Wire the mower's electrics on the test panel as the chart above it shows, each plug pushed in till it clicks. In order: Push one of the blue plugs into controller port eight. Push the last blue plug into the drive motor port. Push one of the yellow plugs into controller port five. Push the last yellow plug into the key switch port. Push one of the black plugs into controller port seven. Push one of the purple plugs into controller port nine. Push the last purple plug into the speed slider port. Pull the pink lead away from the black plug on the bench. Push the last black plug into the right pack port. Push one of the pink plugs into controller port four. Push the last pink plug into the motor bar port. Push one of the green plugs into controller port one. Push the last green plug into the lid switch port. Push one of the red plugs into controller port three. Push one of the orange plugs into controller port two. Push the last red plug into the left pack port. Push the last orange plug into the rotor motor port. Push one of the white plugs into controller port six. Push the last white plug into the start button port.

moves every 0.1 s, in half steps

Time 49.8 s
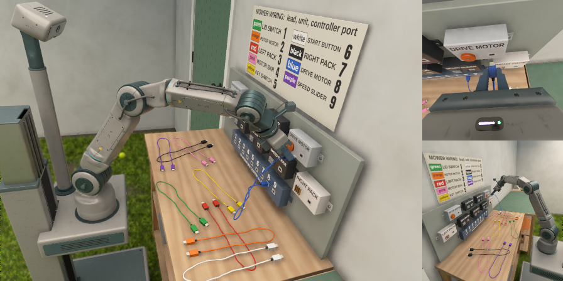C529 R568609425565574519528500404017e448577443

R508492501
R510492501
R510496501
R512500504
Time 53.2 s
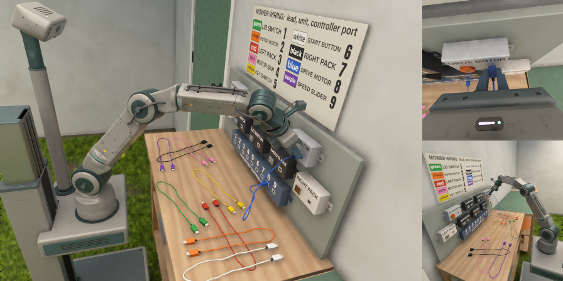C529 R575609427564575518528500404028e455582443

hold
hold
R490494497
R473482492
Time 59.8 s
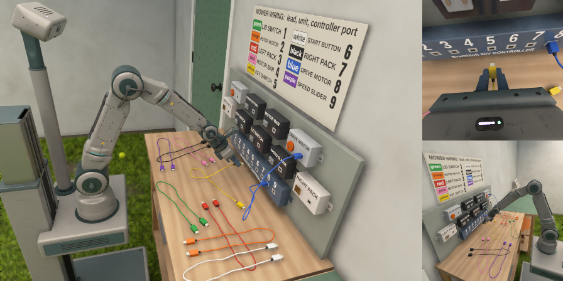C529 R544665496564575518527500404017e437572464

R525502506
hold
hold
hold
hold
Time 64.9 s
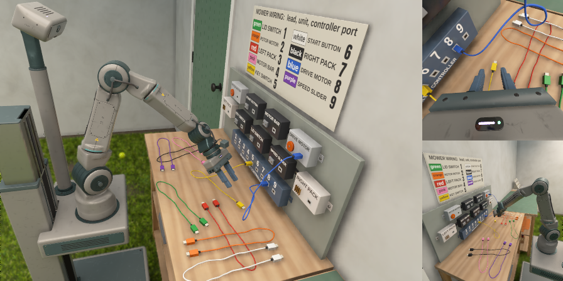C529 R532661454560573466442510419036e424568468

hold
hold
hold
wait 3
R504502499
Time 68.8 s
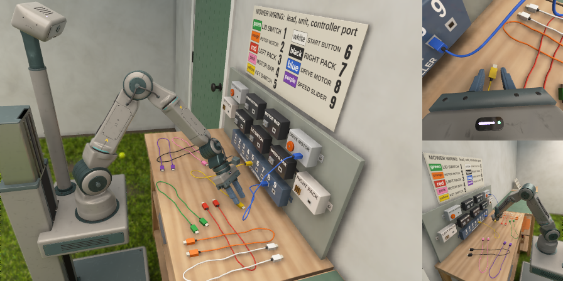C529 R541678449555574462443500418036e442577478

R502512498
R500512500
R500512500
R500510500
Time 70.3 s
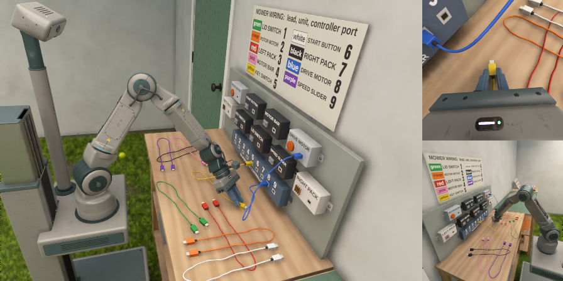C529 R541682449555575462443500418017e444580481

hold
hold
R496494499
R488476496
R484466496
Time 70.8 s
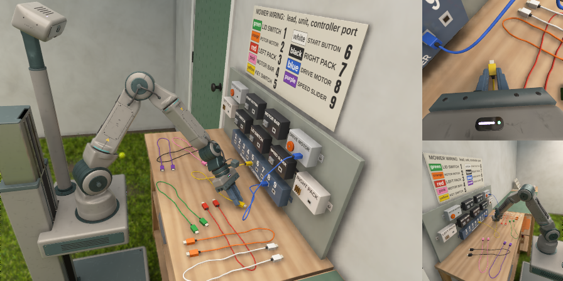C529 R540679449555574462443500418017e442578480

R488476496
hold
hold
hold
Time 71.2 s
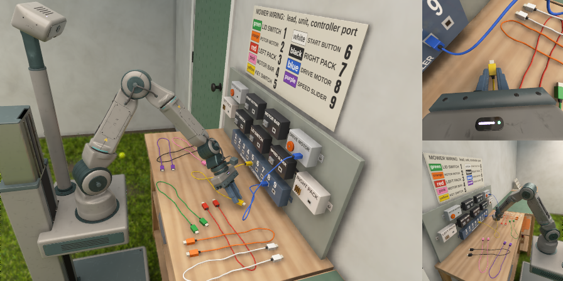C529 R539677448555575462443500418017e440577477

R476462497
R448424495500500502500
R423402499503496506500
R416412508508490513500
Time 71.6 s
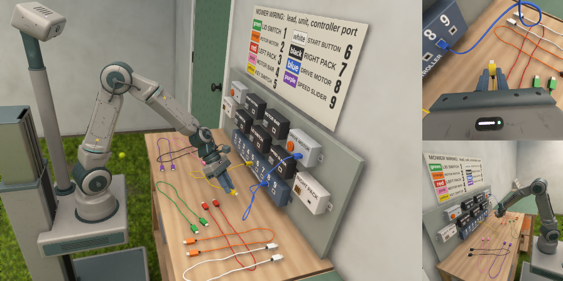C529 R528663448554576464445500417017e427569468

R412420526513482522500
R405426541516476527500
R405434559516472531500
R409442574514470532500
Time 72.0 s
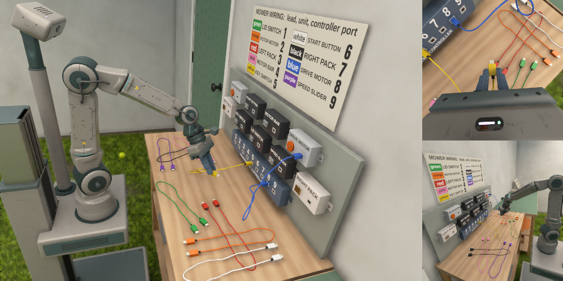C529 R509648457543588481459500409017e406564451

R417450589512466530500
R427458603509464525500
R442464611504464517500
R457468619501462506500
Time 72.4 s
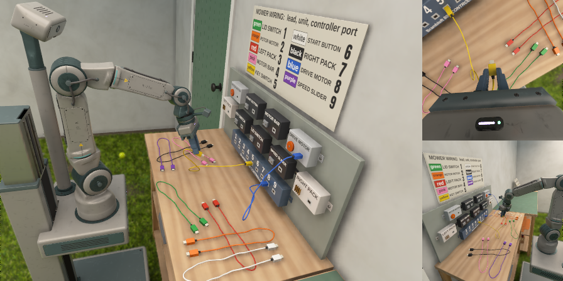C529 R495640478533594494483500401017e398564446

R476476626501462494500
R496480629500462484500
R522486628501464476500
R543490623502466468500
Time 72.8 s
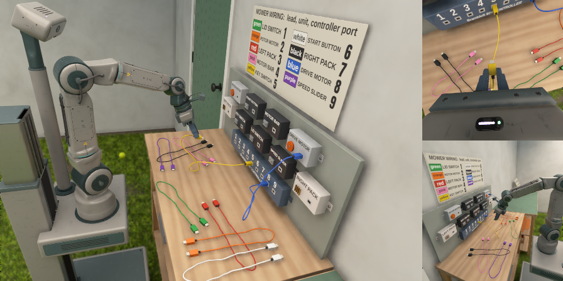C529 R496636504545589504509500400017e400564449

R567494614505468466500
R582498604506472469500
R599502589508480475500
R607504572506488483500
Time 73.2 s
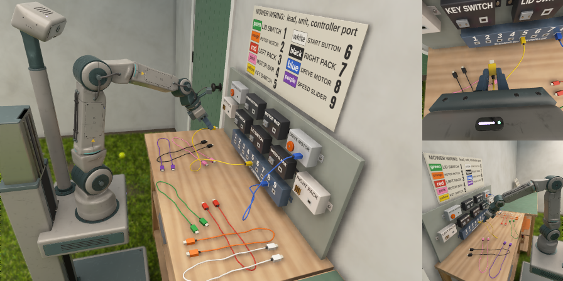C529 R513636524560579516526500403017e409565461

R614506554503494490500
R611510542
R593508529e565528558
R568506518
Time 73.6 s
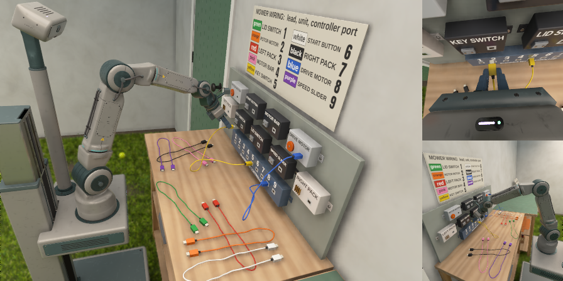C529 R533637532561577517528500404017e424570474

R537502507
hold
R502500498
hold
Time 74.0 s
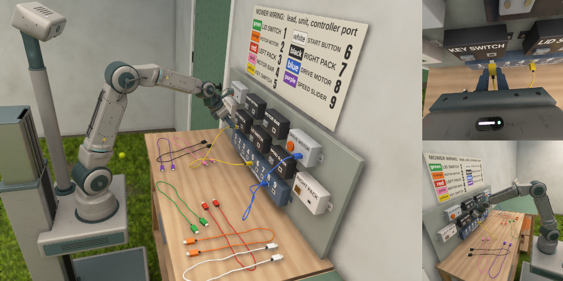C529 R536637533561577518528500404017e428571477

hold
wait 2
R502498500
R506496501
R510494501
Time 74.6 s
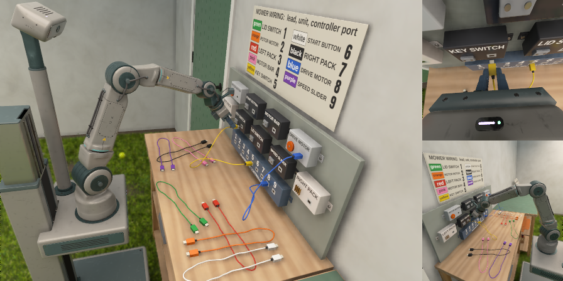C529 R536637533561577518527500404017e428572477

R512496502
R510498501
R508500501
R506500501
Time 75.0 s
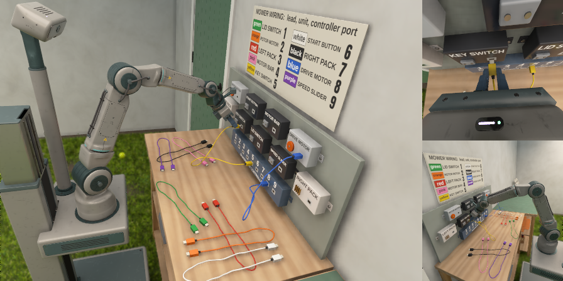C529 R538637533561577518527500404017e429572477

R504502501
R504502503
R506502503
R506502501
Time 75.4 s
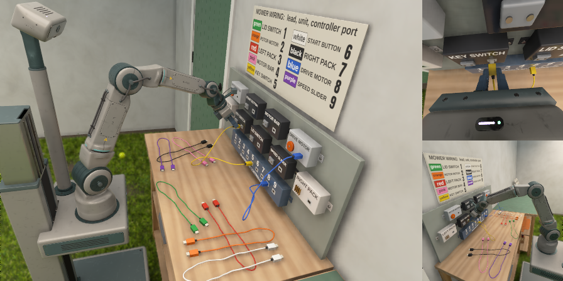C529 R539637534561577518527500404017e430573478

R506502501
R506500501
R506502501
R500500500
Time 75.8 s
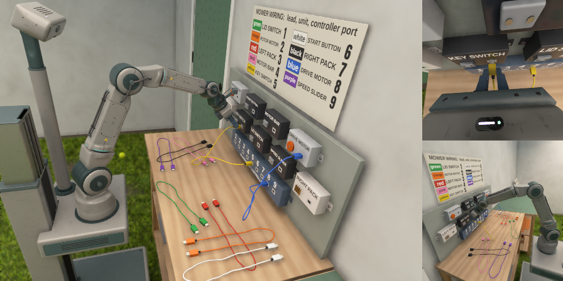C529 R540637534561577518527500404017e431573478

hold
hold
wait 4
R504500501
R508500503
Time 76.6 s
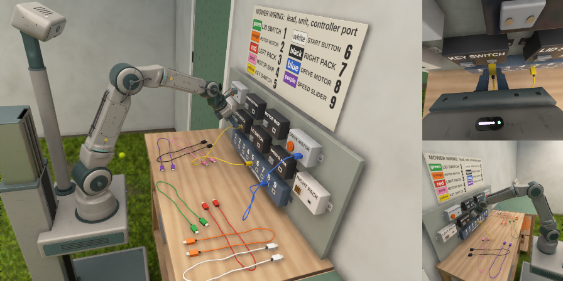C529 R540637534561577518527500404017e431573478

R512500504
R516500504
R516500504
R518500504
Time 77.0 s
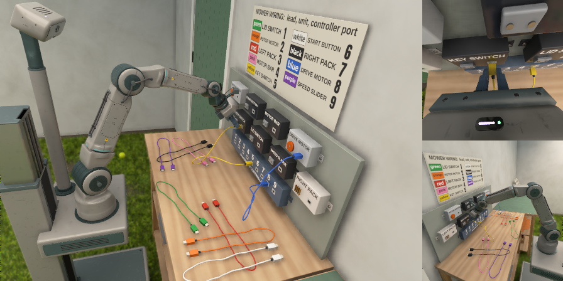C529 R541637534560578517527500404017e432574479

R517500506
R519500507
R519502507
R520500505
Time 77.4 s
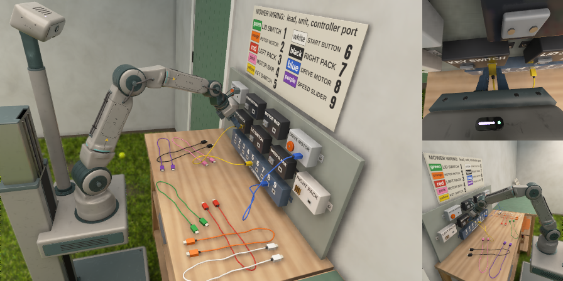C529 R542637534560578517527500404017e434574480

hold
hold
R504504501500500500500
hold
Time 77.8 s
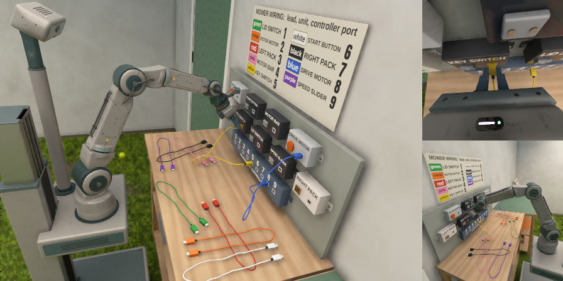C529 R542637534559579517527500404017e434574480

hold
hold
R502500500
hold
hold
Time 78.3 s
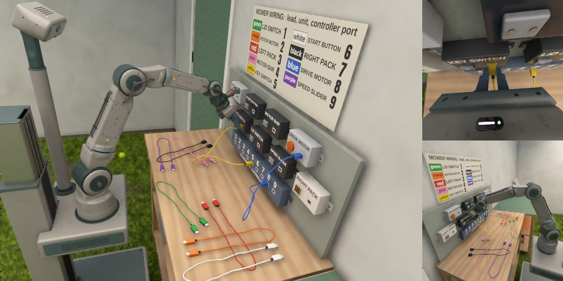C529 R542637534560579517527500404017e433574479

hold
R500500500
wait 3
R500500500500500500513
hold
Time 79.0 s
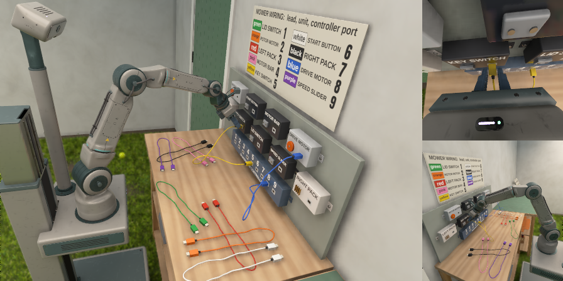C529 R542637535560578517527500404030e433574479

hold
R490490497503498496500
R475478494503498494500
R439470489501494496500
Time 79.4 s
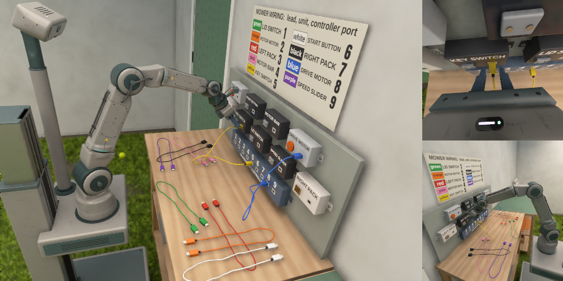C529 R540635534561577518528500404030e430573478

R402476492500486498500
R378494505500476498500
R374514523500470498500
R386540549500466500500
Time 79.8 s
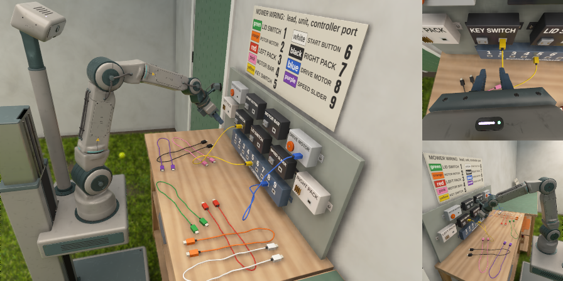C529 R520633534560576526539500408030e416566467

R403556571500464500500
R429570589500464500500
R448578598502468498500
R468586597502472498500
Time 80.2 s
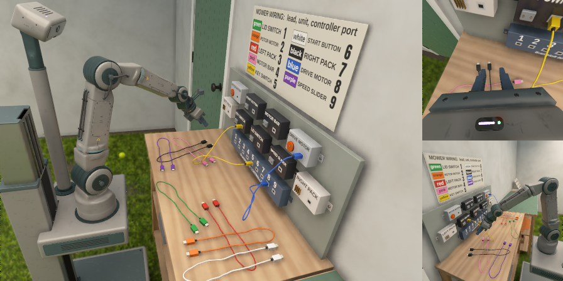C529 R502647552552575541563500422030e416567470

R481590590502474500500
R492582570502480500500
R498568540502486500500
R497542518
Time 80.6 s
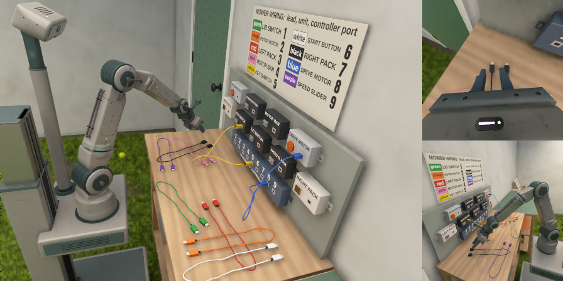C529 R499662566546574548572500431030e425572481

hold
hold
hold
R502500498
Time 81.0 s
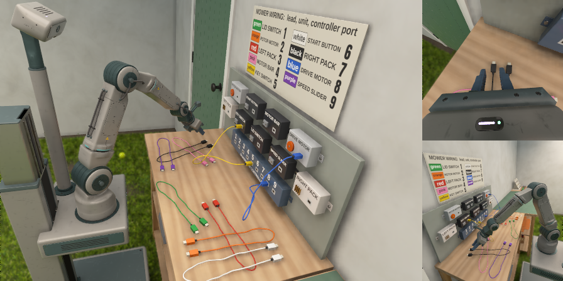C529 R499666567545574550574500433030e426572482

hold
hold
R510516514500504500500
R523534525500510500500
R526558528498518500500
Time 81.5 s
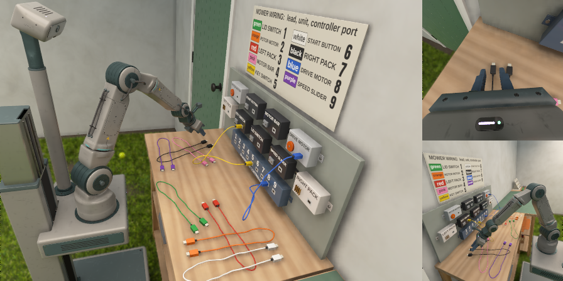C529 R501669569546574548572500430030e427575487

R522568519498522498500
R510560512500514498500
R505546505
R505524497
